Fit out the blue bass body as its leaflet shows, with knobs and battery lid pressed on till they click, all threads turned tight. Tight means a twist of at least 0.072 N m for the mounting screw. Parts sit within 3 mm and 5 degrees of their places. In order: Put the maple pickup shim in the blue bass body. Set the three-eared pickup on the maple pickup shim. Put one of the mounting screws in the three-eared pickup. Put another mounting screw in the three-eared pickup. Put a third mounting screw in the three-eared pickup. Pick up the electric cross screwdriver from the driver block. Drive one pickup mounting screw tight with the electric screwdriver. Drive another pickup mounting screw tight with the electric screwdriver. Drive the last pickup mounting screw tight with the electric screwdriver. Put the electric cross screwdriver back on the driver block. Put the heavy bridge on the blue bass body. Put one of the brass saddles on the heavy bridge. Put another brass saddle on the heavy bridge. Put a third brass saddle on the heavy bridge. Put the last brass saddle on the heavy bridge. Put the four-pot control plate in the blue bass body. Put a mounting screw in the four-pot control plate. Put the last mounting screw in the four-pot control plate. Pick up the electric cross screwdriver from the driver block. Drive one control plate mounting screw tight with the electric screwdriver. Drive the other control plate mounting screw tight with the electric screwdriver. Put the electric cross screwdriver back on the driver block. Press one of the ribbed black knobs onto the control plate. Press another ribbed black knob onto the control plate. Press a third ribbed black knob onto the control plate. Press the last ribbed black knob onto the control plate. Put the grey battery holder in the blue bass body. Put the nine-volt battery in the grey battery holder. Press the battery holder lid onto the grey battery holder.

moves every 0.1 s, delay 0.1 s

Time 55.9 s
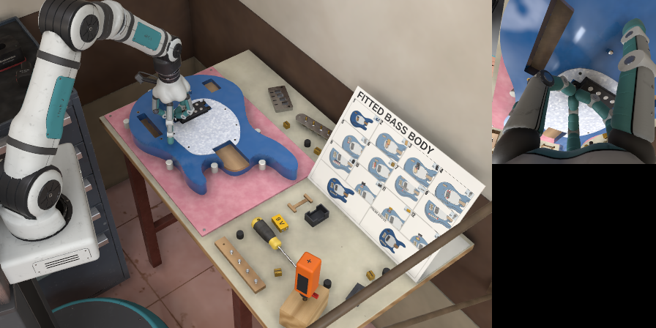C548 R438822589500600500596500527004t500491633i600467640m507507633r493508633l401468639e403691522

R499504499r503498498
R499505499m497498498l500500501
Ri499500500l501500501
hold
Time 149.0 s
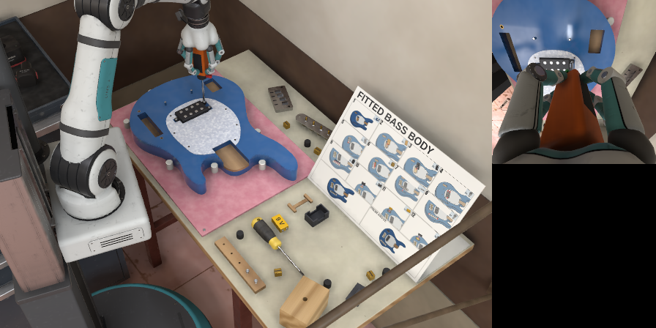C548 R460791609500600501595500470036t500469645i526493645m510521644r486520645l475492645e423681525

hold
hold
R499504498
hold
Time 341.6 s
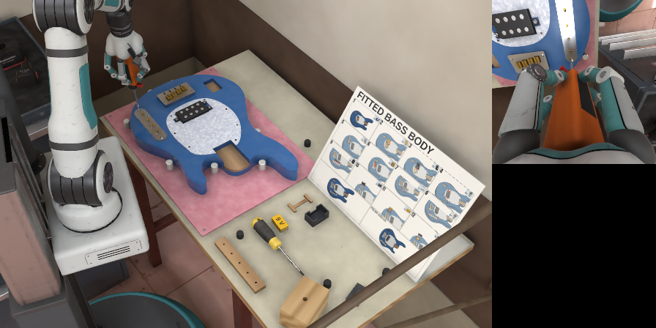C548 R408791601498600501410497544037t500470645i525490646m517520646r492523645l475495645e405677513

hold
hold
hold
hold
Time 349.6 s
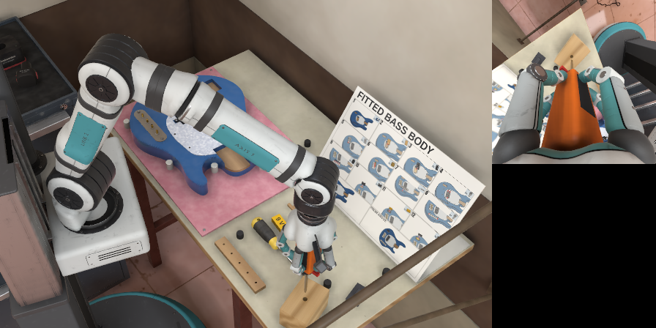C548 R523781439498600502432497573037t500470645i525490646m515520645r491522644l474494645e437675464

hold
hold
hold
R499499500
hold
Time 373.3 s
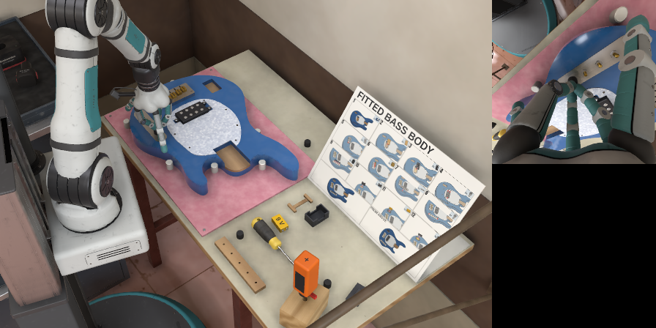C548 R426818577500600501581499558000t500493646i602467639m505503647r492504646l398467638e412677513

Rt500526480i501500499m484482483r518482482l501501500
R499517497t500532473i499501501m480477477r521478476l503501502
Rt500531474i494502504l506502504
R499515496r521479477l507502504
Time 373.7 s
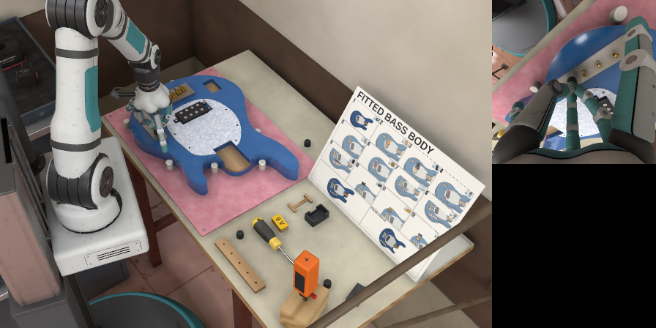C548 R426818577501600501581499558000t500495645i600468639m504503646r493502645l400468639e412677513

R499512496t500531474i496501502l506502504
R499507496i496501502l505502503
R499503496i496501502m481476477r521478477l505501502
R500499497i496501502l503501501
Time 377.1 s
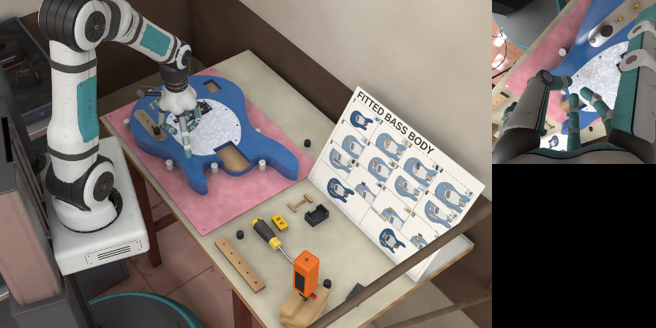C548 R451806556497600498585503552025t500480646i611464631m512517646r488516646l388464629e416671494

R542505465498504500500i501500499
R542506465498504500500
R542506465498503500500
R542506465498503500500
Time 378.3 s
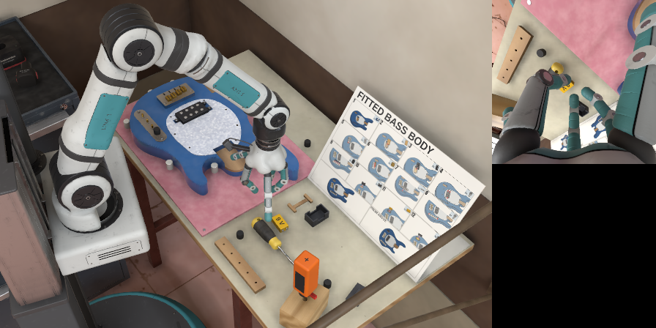C548 R506813510492599493593510536027t500479646i613463629m513517646r488517647l387464629e445680489

R541506465498504500500
R541506465498503500500
R541505465498503500500
R539506462498504500500
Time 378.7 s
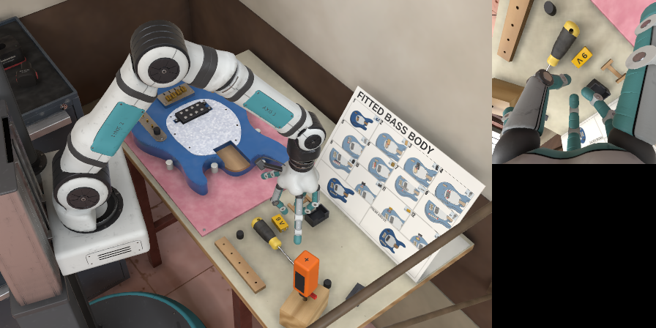C548 R527816493490599491594513530027t500479646i613463629m513517646r488517647l387464629e458687484

R535507459498503500500
R527507455499502500500
R518508451
R510510449499501499500
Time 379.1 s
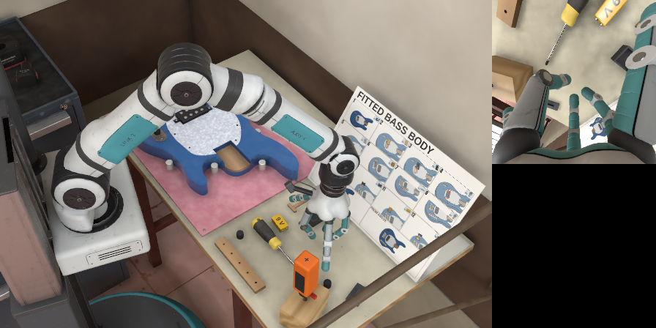C548 R539820473488599490595514527027t500479646i613463629m513517646r488517647l387464629e467695477

R504512452
R500513465
R499514480
R500509492
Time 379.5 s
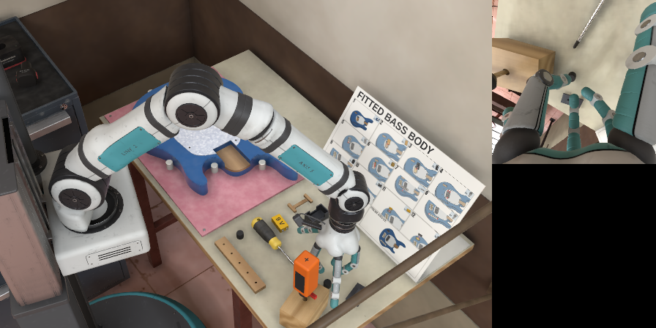C548 R541826458489599489596513526027t500479646i613463629m513517646r488517647l387464629e470698470

hold
hold
hold
hold
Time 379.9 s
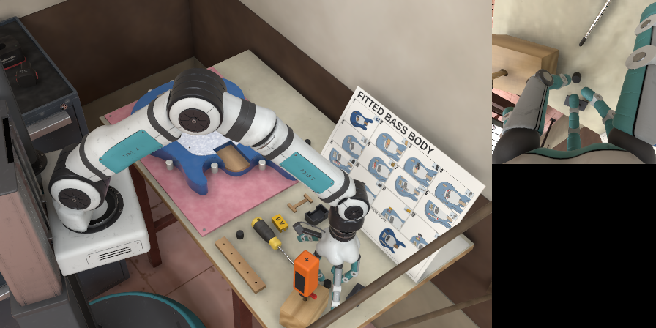C548 R541827457489599489596513526027t500479646i613463629m513517646r488517647l387464629e470699470

hold
R498499500
R498499501
hold
hold
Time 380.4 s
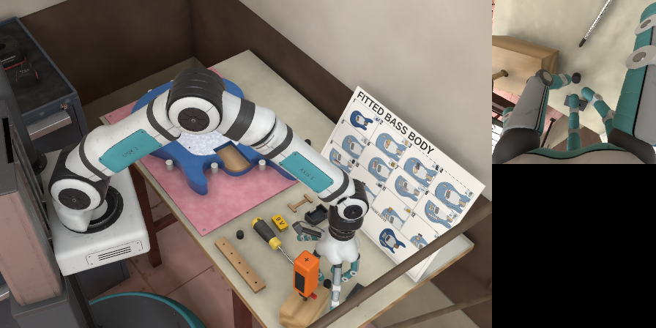C548 R541827457489599489596513526027t500479646i613463629m513517646r488517647l387464629e470699470

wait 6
R498509499
R498519499
R498520500
R499515500
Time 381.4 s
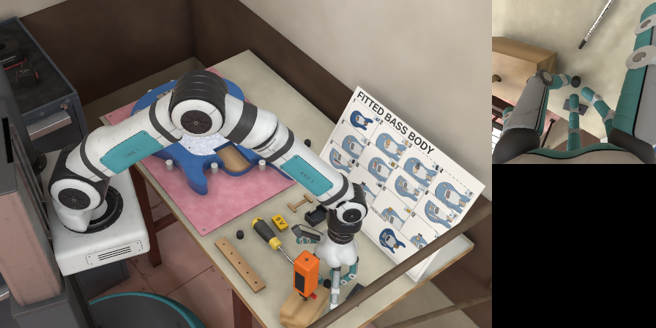C548 R540834457489599489596514526027t500479646i613463629m513517646r488517647l387464629e473702469

R499507500
hold
hold
Rt500503500m499498500r502497500
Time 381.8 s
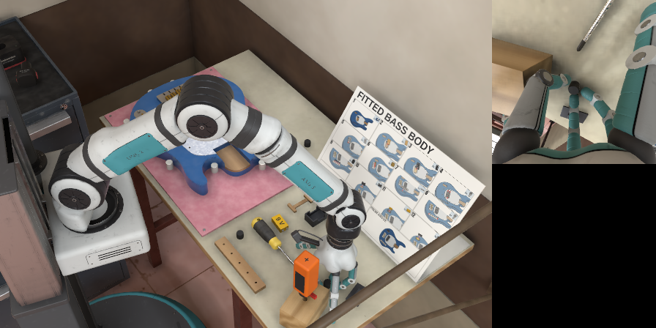C548 R540835457489599489596513526026t500479646i613463629m512517646r488517647l387464629e474703469

Rt500505500m498497500r503496500
Rt500505500m497497500r503495500
Rt500505500m497496500r503495500
Rt500505500m497496500r503495499
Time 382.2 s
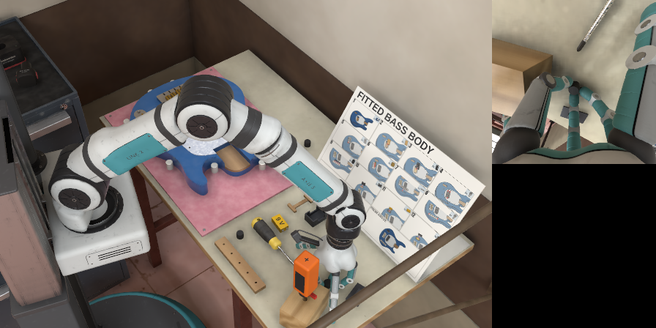C548 R540835457489599489596513526018t500484647i613463629m510514646r490513647l387464629e474703469

Rt500500499m497496500r501499499
Rt500503498m499498499r502497498
Rt500507496i497501503m497496497r504494496l503501503
Rt500511494i494502505m496494495r506492495l506502505
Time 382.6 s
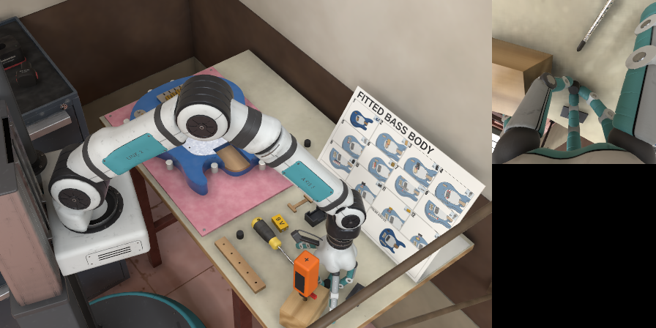C548 R540835457489599489596513526015t500484647i613464629m509513647r491512647l388464630e474703469

Rt500509496i494502505m496495496r505493496l506502505
Rt500508496i494502505l506502505
Ri494502505l506502505
Ri494502505l506502505
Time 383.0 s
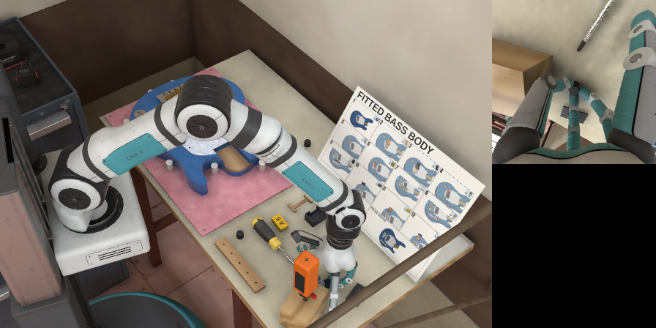C548 R540836457489599489596513526014t500485646i605466636m509513646r491512647l395466636e474703469

Ri494502504l506502504
Ri494502504l506502504
R499493500
R499481500i494502503l506502503
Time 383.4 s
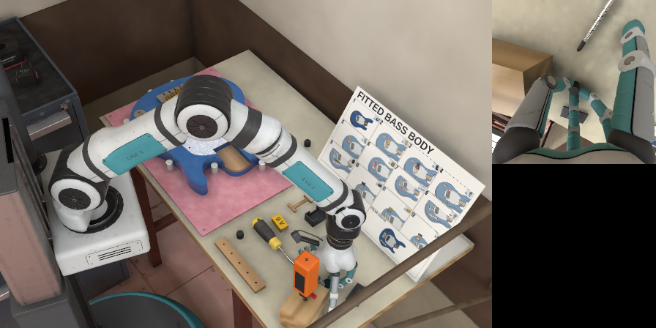C548 R540835457489599489596513526014t500485646i598468641m509513646r491512647l402468641e473702469

R499466500
R500453501
R499447507i495501502l505501502
R499448516
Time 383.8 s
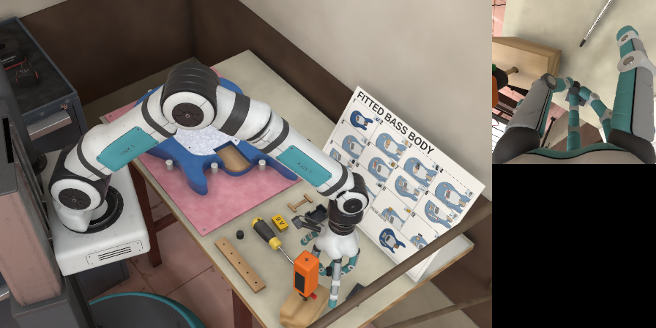C548 R540816459490599489596513526014t500485646i593470643m509513646r491512647l407470643e465693471

R498457528t500509495m495494496r506492495
R498470541t500510495
R492482549500499500500t500511494m494493495r506491494
R483491550500498500500
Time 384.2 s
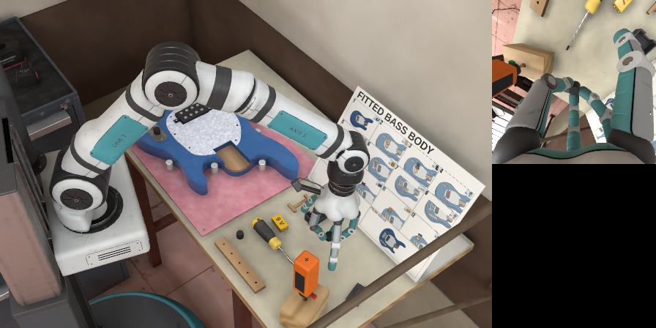C548 R539802475490599488595513527014t500486646i590471644m509513646r491512647l410471645e458687477

R474496546501497500500
R466499542501496500500
R461501538501495500500
R458503536501495500500
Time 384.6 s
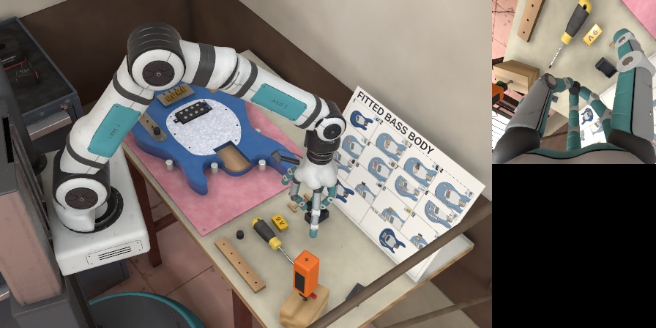C548 R523802497491599488593513533014t500486646i590471645m509512646r491512647l410471645e449681484

R457503535501495500500
R457503534500495500500
R457503534500494500500
R457503535501494500500
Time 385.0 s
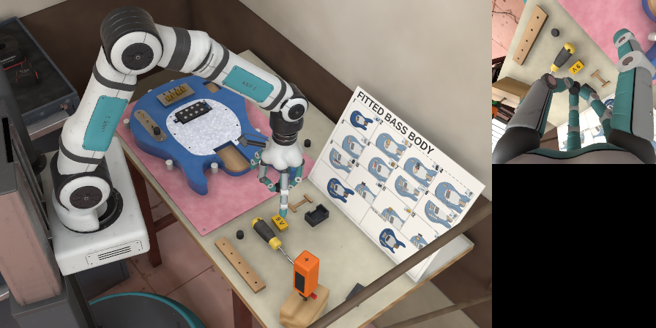C548 R504804513493599487590512541014t500486646i590471645m509512646r491512647l410471645e438677489

R457503534501495500500
R458503534501495500500
R458503534501495500500
R458503534501495500500
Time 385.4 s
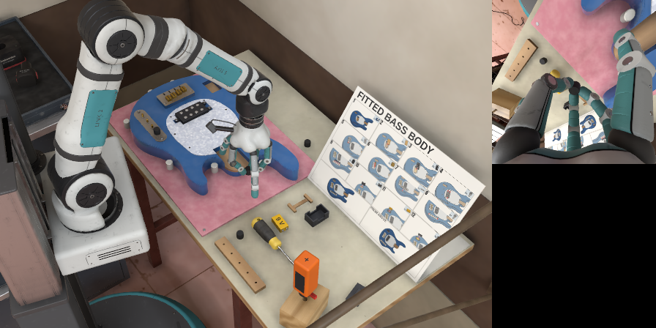C548 R486806528495599487587511548014t500486646i590471645m509512646r491512647l410471645e430674492

R457503534500495501500
R457503534500494501500
R457503534501494500500
R457503534501495500500
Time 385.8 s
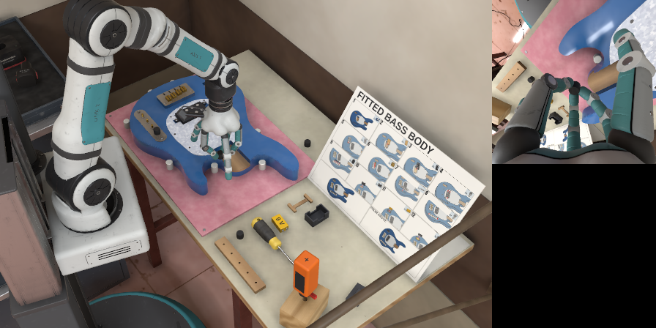C548 R467807544496599486582511556014t500486646i590471645m509512646r491512647l410471645e423673497

R458503535501495500500
R458503535501495500500
R458503535501495501500
R458503535500495501500
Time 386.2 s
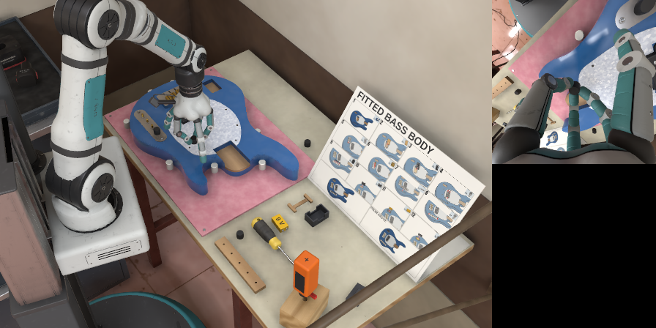C548 R451809558498599486578510561014t500486646i590471645m509512646r491512647l410471645e419674503

R458503535500495500500r507492495
R458503535501494500500
R458504534501494501500
R459505533500495501500
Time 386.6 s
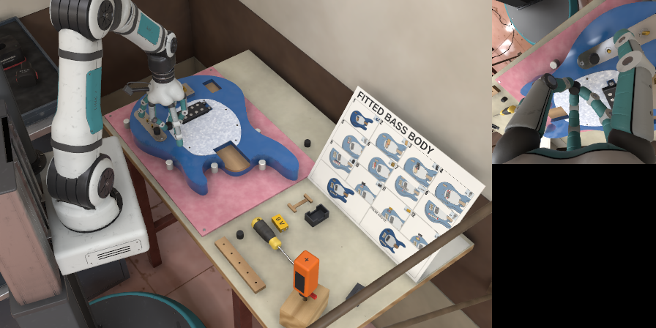C548 R430811575499599485572511568014t500486646i590471645m509512646r492512647l410471645e414677512

R467508527500496500500
R479511517
R490510508501499501500t500508496m494494496r505493496
Rt500507496m495495496
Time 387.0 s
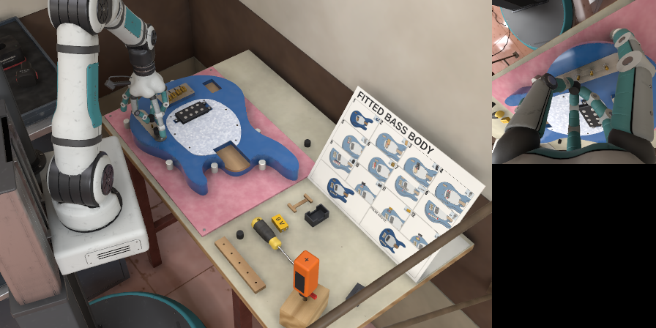C548 R422815582500599485570511570014t500485646i590471645m509512646r492512647l411471645e411681520

Rr504494496
Rm495495497
hold
hold
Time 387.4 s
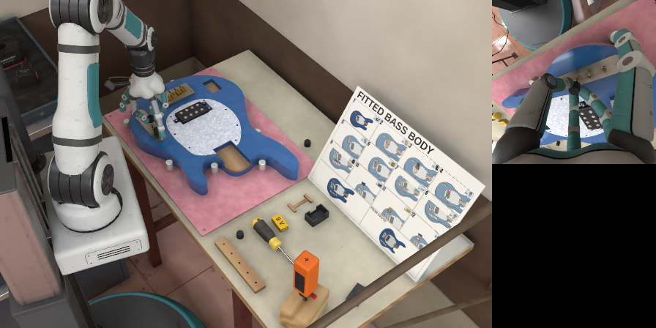C548 R422815582499599486570511571015t500485646i590471645m509513646r491512647l410471645e411681520

hold
R501499498
hold
hold
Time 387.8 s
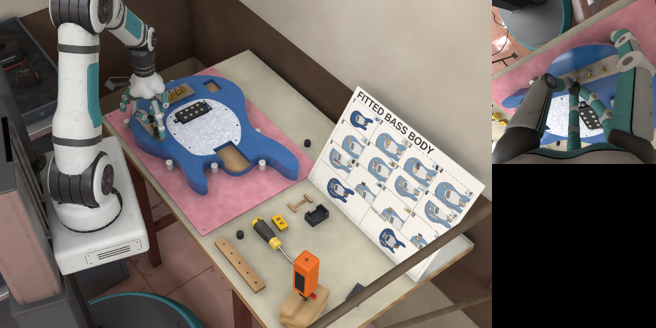C548 R422815582499599486570511571015t500485646i590471645m509513646r491512647l410471645e411681520

hold
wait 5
R499505499501500499500
R499510499
R499508499501500499500
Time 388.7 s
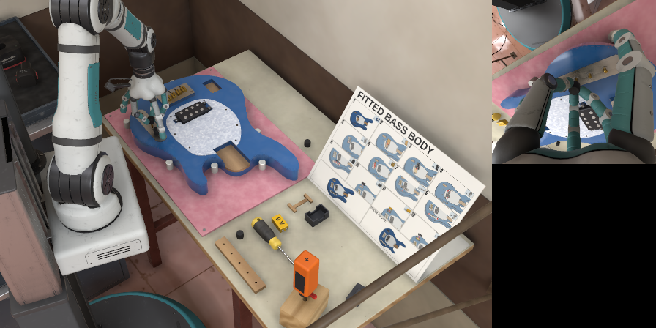C548 R422818582500599486570509571015t500485646i590471645m509513646r491512647l411471645e411682521

R500505499
R500504499
R500503499
Rm495494496r505493496
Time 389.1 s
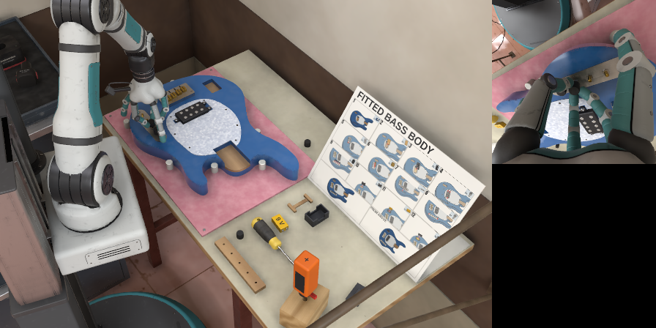C548 R422820582501599487570509571015t500485646i590471645m509513646r491512647l410471645e411682522

hold
hold
R500502499
R500504499
